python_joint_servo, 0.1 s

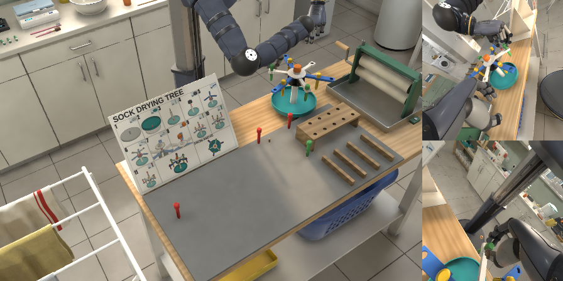R joints 51 28 -76 104 93 -98 -98, 314 -74 1051, -1 0 -100, -99 15 1, 11, tips 15 32 124, 24 59 125, 7 59 125, -10 43 56, -22 42 51. L joints 21 49 -38 115 74 -66 -38, 405 159 1061, 0 0 -100, -20 98 0, 35, tips 15 -22 124, 23 -72 125, 6 -72 125, -10 -40 66, -21 -39 60. Torso joints 936. Base. Camera 685 -1387 1984, -32 63 -71, 91 41 -5
right.servo_j([0.881, 0.491, -1.335, 1.809, 1.616, -1.702, -1.702])
right.gripper.move(0.011)
right.move_thumb(0.015, 0.032, 0.124)
right.move_index(0.024, 0.059, 0.125)
right.move_middle(0.007, 0.059, 0.125)
right.move_ring(-0.010, 0.043, 0.056)
right.move_little(-0.022, 0.042, 0.051)
left.servo_j([0.368, 0.864, -0.671, 2.013, 1.286, -1.159, -0.664])
left.gripper.move(0.035)
left.move_thumb(0.015, -0.022, 0.124)
left.move_index(0.023, -0.072, 0.125)
left.move_middle(0.006, -0.072, 0.125)
left.move_ring(-0.010, -0.040, 0.066)
left.move_little(-0.021, -0.039, 0.060)
torso.move(0.936)
base.move(0.000, 0.000, 0.000)

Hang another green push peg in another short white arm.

right.servo_j([0.868, 0.490, -1.344, 1.796, 1.596, -1.689, -1.720])
right.gripper.move(0.000)
right.move_thumb(0.017, 0.042, 0.121)
right.move_index(0.023, 0.053, 0.123)
right.move_middle(0.006, 0.055, 0.123)
right.move_ring(-0.011, 0.043, 0.056)
right.move_little(-0.021, 0.042, 0.051)
left.move_thumb(0.014, -0.021, 0.124)
